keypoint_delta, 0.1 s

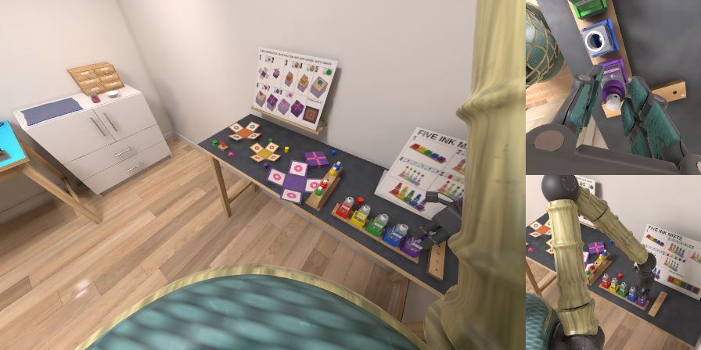R 502 515 229, 0 100 1, 96 0 29, 34. Camera 623, 0 73 69, 100 0 0

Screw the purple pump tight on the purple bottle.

R500498500506500488495500513
